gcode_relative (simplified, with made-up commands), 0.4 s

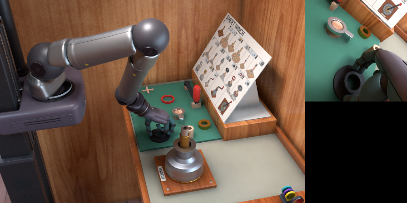R 412 51 31, 2 0 -100, 100 0 2, 54, tips 15 12 124, 24 81 125, 6 81 125, -10 40 66, -21 39 60. Base. Camera 206 -1041 954, 14 81 -57, 98 -19 -3

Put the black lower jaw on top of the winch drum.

G91 G1 X-0.3 Y0.1 Z-0.2 A0.0 B0.0 C0.0 S42.9
M100 (thumb) -0.1 4.7 -0.3
M100 (index) -0.2 -5.5 -0.2
M100 (middle) 0.0 -5.4 -0.2
